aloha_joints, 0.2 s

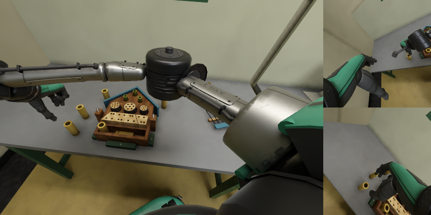R joints 89 -4 -86 74 46 -93 90, 531 131 160, 0 0 -100, 97 -24 0, 51, tips 15 14 125, 23 80 126, 6 80 125, -10 40 66, -21 39 59. L joints 107 85 -62 117 94 -91 24, 410 331 396, 0 0 -100, -99 16 0, 96, tips 15 12 123, 21 -106 124, 4 -106 125, -13 -107 122, -28 -104 102. Torso joints 273. Base. Head -28 43. Camera 114 -39 506, 58 -34 -74, -46 -88 4
[1.869, 1.478, -1.076, 2.042, 1.646, -1.587, 0.427, 1.00, 0.015, 0.012, 0.123, 0.021, -0.106, 0.124, 0.004, -0.106, 0.125, -0.013, -0.107, 0.122, -0.028, -0.104, 0.102, 1.560, -0.067, -1.500, 1.288, 0.804, -1.619, 1.567, 0.53, 0.015, 0.014, 0.125, 0.023, 0.080, 0.126, 0.006, 0.080, 0.125, -0.010, 0.040, 0.066, -0.021, 0.039, 0.059, 0.273, 0.000, 0.000, 0.000, -0.486, 0.750]

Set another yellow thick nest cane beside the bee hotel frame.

[1.869, 1.478, -1.076, 2.042, 1.646, -1.588, 0.427, 1.00, 0.015, 0.012, 0.123, 0.021, -0.106, 0.124, 0.004, -0.106, 0.125, -0.013, -0.107, 0.122, -0.028, -0.104, 0.102, 1.541, -0.070, -1.512, 1.281, 0.789, -1.603, 1.574, 0.51, 0.015, 0.017, 0.124, 0.023, 0.078, 0.126, 0.006, 0.079, 0.125, -0.010, 0.040, 0.066, -0.021, 0.039, 0.059, 0.273, 0.000, 0.000, 0.000, -0.486, 0.750]
